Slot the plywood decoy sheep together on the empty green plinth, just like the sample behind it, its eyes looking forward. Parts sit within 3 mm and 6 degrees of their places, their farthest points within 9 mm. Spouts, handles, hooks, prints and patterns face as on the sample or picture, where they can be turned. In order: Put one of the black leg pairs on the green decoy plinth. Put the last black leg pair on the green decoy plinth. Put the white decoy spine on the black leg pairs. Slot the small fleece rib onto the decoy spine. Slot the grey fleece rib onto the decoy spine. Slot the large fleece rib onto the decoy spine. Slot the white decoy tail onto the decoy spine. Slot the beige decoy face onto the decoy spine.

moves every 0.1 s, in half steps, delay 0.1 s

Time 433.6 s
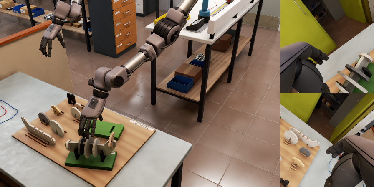C534 R387652595500600500444500417096t515488623i526605624m505606625r484606622l460602603e426566684 L449685475500600500556500583096t515512623i526395624m505394625r484394622l460398603e531604530

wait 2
Lr501511501l500502501
Lr504542494l505524507
Lr505563467l511553495
Lr504552447l512561467
Lr501524456l508540453
Lr500505478l502512464
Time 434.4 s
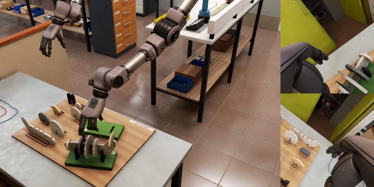C534 R387652595500600500444500417096t515488623i526605624m505606625r484606622l460602603e426566684 L449685475500600500556500583096t515512623i526395624m505394625r489456592l471450599e531604530

Lr500501493l499499484
Lr500500495l500499494
hold
L502500493496500501500l500500498
L505500483491498503500
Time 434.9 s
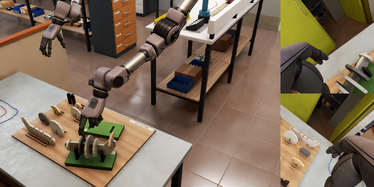C534 R387652595500600500444500417096t515488623i526605624m505606625r484606622l460602603e426566684 L449685475500600500556500583096t515512623i526395624m505394625r489460567l473462560e531604530

L507500474485496506500
L509496467477496508500
L512492457473496512500
L517488453469496514500
L518482451463500516500
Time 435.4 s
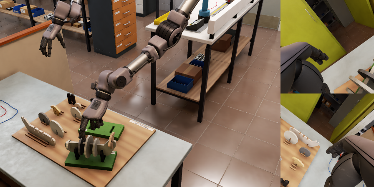C534 R387652595500600500444500417096t515488623i526605624m505606625r484606622l460602603e426566684 L451684467494599484553517583096t515512623i526395624m505394625r489460567l473462560e533608532

L520478454460504519500
L522472460458508520500
L522466468456514520500
L524462483458520520500
L525464499461528516500
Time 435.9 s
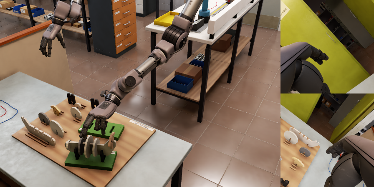C534 R387652595500600500444500417096t515488623i526605624m505606625r484606622l460602603e426566684 L455677454476584451551554567096t515512623i526395624m505394625r489460567l473462560e541616538

L526466514464534513500e544534539
L530470529469540509500e541532542
L535474543478546504500
L542482551488546496500
L547486553497544491500
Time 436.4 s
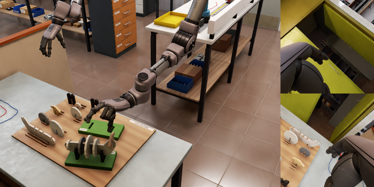C534 R387652595500600500444500417096t515488623i526605624m505606625r484606622l460602603e426566684 L462667459449564442561574528096t515512623i526395624m505394625r489460567l473462560e553625548

L560490553507542485500
L573492548517534477500
L578492539524522472500
L584490531529510468500
L591486522531500467500
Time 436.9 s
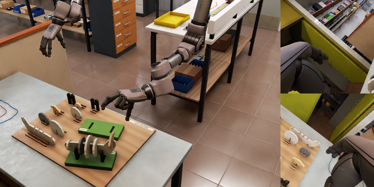C534 R387652595500600500444500417096t515488623i526605624m505606625r484606622l460602603e426566684 L479665473445576467578561511096t515512623i526395624m505394625r489460566l473462560e566630557

L594482517530490466500
L594480512528482466500
L593478509525474470500
L590478507522470473500
L584476508519468476500
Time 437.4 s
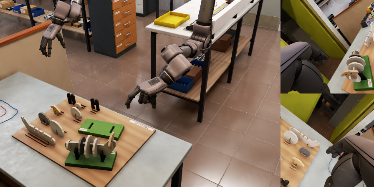C534 R387652595500600500444500417096t515488623i526605624m505606625r484606622l460602603e426566684 L505661478473595486589531533096t515512623i526395624m505394625r489460566l473462560e575632563

L573474507516468479500
L564476506513470483500
L550480503508476486500
L537484503507480489500
L527486503504486494500
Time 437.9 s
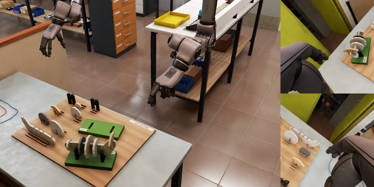C534 R387653595500600500444500417096t515488623i526605624m505606625r484606622l460602603e426566684 L525655481493600495580509559096t515512623i526395624m505394625r489460566l473462560e581632566

L513492501501492497500
hold
hold
hold
hold
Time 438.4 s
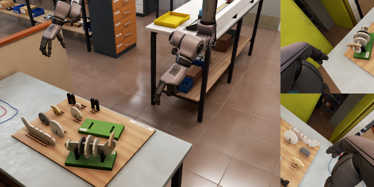C534 R387652595500600500444500417096t515488623i526605624m505606625r484606622l460602603e426566684 L529653481496600496575506565096t515512623i526395624m505394625r489460566l473462560e581632567

L500500500
Rr501490501l500498501
Rr504458494l505476507
Rr505436467l511447495
Rr504448447l512439467
Rr501476456l508460453
Rr500496478l502488464
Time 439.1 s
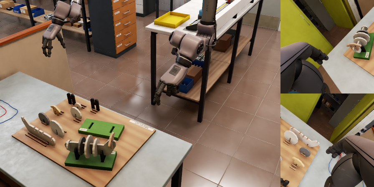C534 R387652595500600500444500417096t515488623i526605624m505606625r489543592l471550599e426566684 L529653481496600496576506565096t515512623i526395624m505394625r489460566l473462560e581632567

Rr500499493l499501484
Rr500500495l500501494
R498510501t500503501i500497501m500496500
R503528497500498500500t500507501i499493501m500493500l500500498
R512546491498494501500t500510501i499490501m500490500r500500499
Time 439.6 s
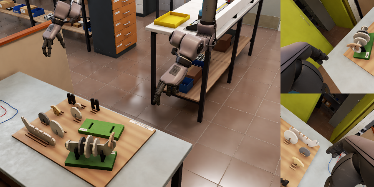C534 R386653596500600500444500417096t515488623i526605625m505606625r489540567l473538560e428570685 L529653481496600496576506565096t515512623i526395624m505394625r489460566l473462560e582632567

R514568486499490503500t500511501i499490500m500489500
R514590486499490503500t500511500i499490500m500489500
R519604482498488501500t500511500i499490500m500489500
R517606483498488501500t500511500i499489500m500489500
R515606484497488503500t500511500i499490500m500489500
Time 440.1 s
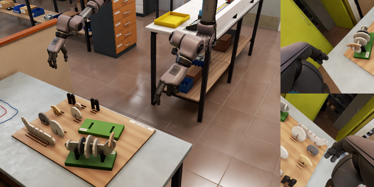C534 R390673592500600498451498413070t515504625i524589626m505589625r489540566l473538560e449605678 L529653481496600496576506565096t515512623i526395624m505394625r489460566l473462560e581632567

R517606483497488503500t500511500i499490500m500489500
R517604483499488503500t500510500i499490500m500489500
R515600484499488503500t500509500m500493500
R514584486499490503500t500507500i499494500m500495500
R509560490498492501500t500503500i500496500m500496500
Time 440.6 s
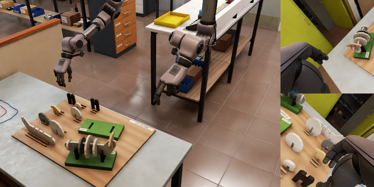C534 R395702587499600496461496408038t515520625i523573626m505573625r489540566l473538560e460622659 L529653481496600496576506565096t515512623i526395624m505394625r489460566l473462560e581632567

R505534496m500499500
R502512499t500509498i499493499m500494499r500500498l500500499
R501500502501500502500t500501500i500499500m500499500r500501500l500499500
Rr500500501l500499500
R500500500r500500501l500500501
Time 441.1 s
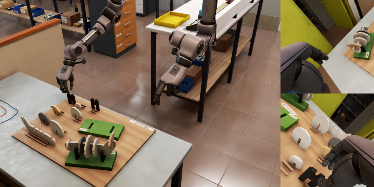C534 R396710586498600495464495407024t515528624i522566625m505567625r489540565l473538559e461624653 L529653481496600496576506565096t515512623i526395624m505394625r489460566l473462560e581632567

R499502498t500501500i500498500m500499500
R502510495t500505500i499494500m500495500l500501500
R507520489500502500500t500506500
R507534491t500505500i499494500m500495500
R502546495t500505500i499494500m500495500
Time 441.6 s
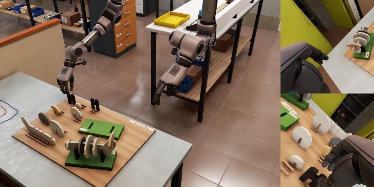C534 R397712585498600495463495407021t515529624i522564626m505565625r489540566l473538560e462625651 L529653481496600496576506565096t515512623i526395624m505394625r489460566l473462560e581632567

R500546500t500505500i499494500m500495500
R500536500i499493500m500495500
R500520500t500505500i499493500m500495500
Rt500501500m500495500
R500502500i500499499m500495500
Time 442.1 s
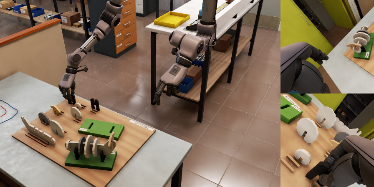C534 R397722584498600495463495407008t515534625i521556627m505558625r489540566l473538560e460626643 L529653481496600496576506565096t515512623i526395624m505394625r489460566l473462560e581632567

Rm500494500
Rt501516495i499490496m500495497r500500499l500500499
Rt503530488i499482494m500490493r500500497l500500497
Rt505541479i498476490m500484489
Ri498476489r500500497
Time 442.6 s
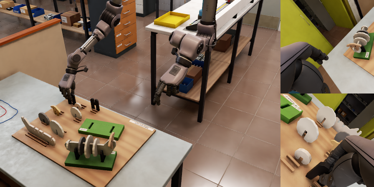C534 R397723584498600495463495407004t515535625i521554626m505554625r489540565l473538558e460626643 L529653481496600496576506565096t515512623i526395624m505394625r489460566l473462560e581632567

R500496500m500483490r500500497l500500498
R502478499500496500500t507538480l500500498
R506454498500490500500r500500497l500500498
R517438489501478502500r500500497l500500498
R533436479501468502500
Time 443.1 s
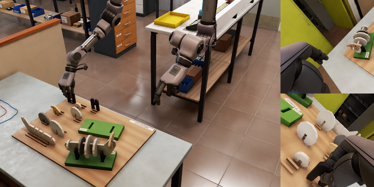C534 R398718584498600495466495406003t514536624i521553626m505554625r489540561l473538555e461625647 L529653481496600496576506565096t515512623i526395624m505394625r489460566l473462560e582632567

R543436473501462502500r500501497l500501498
R545442473501460502500
R545446473501460502500
R547448470501460502500t508538480r500501499l500501498
R548452469501462502500
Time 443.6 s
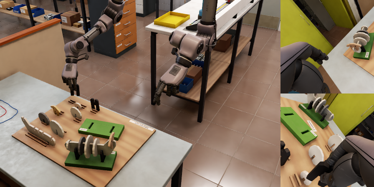C534 R408701577496600495499495400003t514536624i521553626m505554625r488541557l473539553e463624655 L529653481496600496576506565096t515512623i526395624m505394625r489460566l473462560e582632567

R548452469498460501500
R548452469498460501500
R547452470499460503500
R548452469499460503500
R547452470500462500500
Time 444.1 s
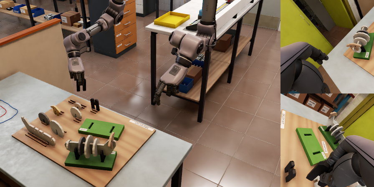C534 R421688569496600494535496407003t514536624i521553626m505554625r488542556l472540551e464625654 L529653481496600496576506565096t515512623i526395624m505394625r489460566l473462560e581632567

R538462475500468500500
R527470481498476501500
R517484489500486500500
hold
hold
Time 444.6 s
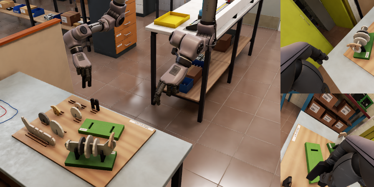C534 R431679564496600492558496419003t514536624i521553626m505554625r488542556l472540551e466627648 L529653481496600496576506565096t515512623i526395624m505394625r489460566l473462560e581632567

hold
hold
B501500508
B503501524
B505502542
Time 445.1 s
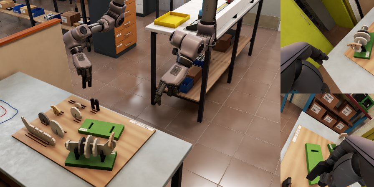C534 R432679560496600492561496421003t514536624i521553626m505554625r488542556l472540551e465627645 L532653481496600496574506567096t515512623i526395624m505394625r489460566l473462560e582632567

B506503555
B507503563
Rt508538479i498475488r500501500l500501500 B507503567
B507503564
B506503553
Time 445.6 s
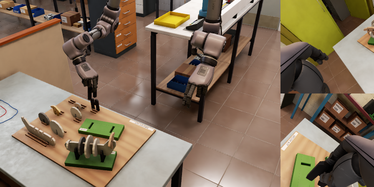C534 R445679532498600492577496436002t515536624i521554627m505554625r488543556l472540551e458627622 L561653478497600495556506582096t515512623i526395624m505394625r489460566l473462560e590632574

B504502538
B502501521
L498502501502500499500
hold
L500500500
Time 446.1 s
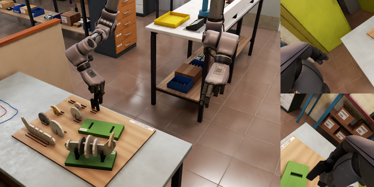C534 R451679524499600492582496442002t515536624i521554627m505554625r488543556l472540551e457627615 L570653478497600496550505586096t515512623i526395624m505394625r489460566l473462560e592632576

hold
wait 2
R500504500 L500504500
R500514500e500514500 L500514500e500514500
R500528500e500530500 L500528500e500530500
R500542500e500540500 L500542500e500540500
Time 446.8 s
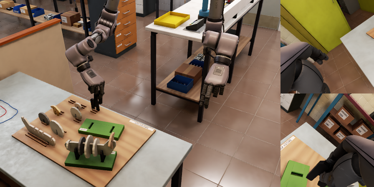C534 R450681524499600492582496442002t515536624i521554627m505554625r488543556l472540551e457630615 L570656478497600496550505586096t515512623i526395624m505394625r489460566l473462560e592635576

R500550500e504542499 L500550500e501542504
R500550500e504544499 L500552500e501542504
R500544500e502542499 L500544500e501542502
R500540500e500540500 L500538500e500540500
R500538500e500540500 L500538500e500540500
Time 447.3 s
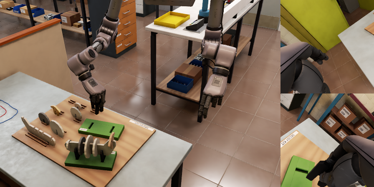C534 R450693524499600492582496442002t515536624i521554627m505554625r488543556l472540551e457639615 L570667478497600496550505586096t515512623i526395624m505394625r489460566l473462560e592644576

R500536500t506537480i498474487e500540500 L500538500e500540500
R500538500e500540500 L500540500e500540500
R500540500e500542500 L500540500e500542500
R500540500e500542500 L500538500e499542498
R500530500e496540501 L500528500e499540496
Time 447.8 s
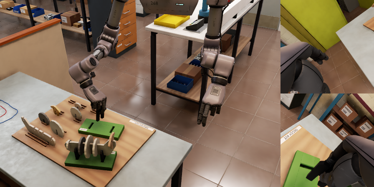C534 R450704524499600492582496442002t515536624i521554626m505554625r488543556l472540551e457650615 L570678478497600496550505586096t515512623i526395624m505394625r489460566l473462560e592655576

Re496526501 L500516500e499528496
R500502500
hold
hold
hold
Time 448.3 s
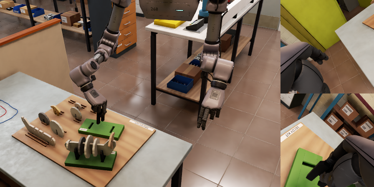C534 R450707524499600491582496442002t515536624i521554626m505554625r488543556l472540551e456656615 L570681478497600496550505586096t515512623i526395624m505394625r489460566l473462560e592661576

R509502497499494498500
R521500494499486498500
R535500491500476496500
R543502490500470496500
R543512489500470496500
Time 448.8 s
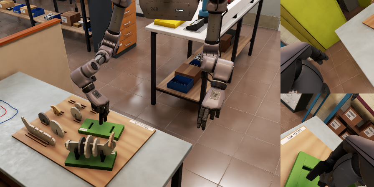C534 R455707523501600491587494451002t515536624i521554626m505554625r488543556l472540551e459657612 L570682478497600496550505586096t515512623i526395624m505394625r489460566l473462560e592661576

R539524490502470495500
R525532493500476496500
R511534496501484497500
R503522501
R500506500500498500500
